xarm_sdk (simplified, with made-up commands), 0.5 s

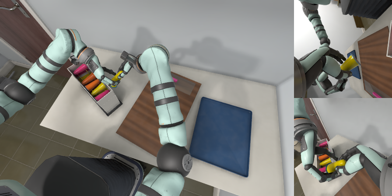R 536 22 310, -55 53 -65, 82 47 -32, 18, tips 13 24 104, 18 54 105, 3 55 105. L 517 42 296, 41 -48 -78, 70 71 -8, 36, tips 12 -15 105, 18 -64 106, 3 -64 105. Base. Camera 304 -234 760, 36 22 -91, 43 -90 -5
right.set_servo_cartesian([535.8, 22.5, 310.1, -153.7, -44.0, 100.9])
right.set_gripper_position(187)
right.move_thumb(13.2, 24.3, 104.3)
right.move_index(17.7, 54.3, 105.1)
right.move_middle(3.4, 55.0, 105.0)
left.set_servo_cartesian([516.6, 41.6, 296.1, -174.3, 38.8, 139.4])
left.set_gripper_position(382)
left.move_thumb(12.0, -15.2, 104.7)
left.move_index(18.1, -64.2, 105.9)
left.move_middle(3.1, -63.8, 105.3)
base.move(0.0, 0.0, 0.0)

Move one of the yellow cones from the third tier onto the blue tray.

right.set_servo_cartesian([535.8, 22.5, 310.3, -153.7, -44.0, 100.9])
right.set_gripper_position(30)
right.move_thumb(14.0, 32.4, 102.3)
right.move_index(17.3, 48.6, 103.4)
right.move_middle(4.0, 52.9, 104.1)
left.set_servo_cartesian([503.5, 57.4, 318.9, -174.2, 38.8, 139.4])
left.set_gripper_position(404)
left.move_thumb(13.0, -14.2, 104.7)
left.move_index(18.1, -65.2, 105.8)
left.move_middle(3.2, -64.9, 105.2)
base.move(0.0, -0.1, 0.0)
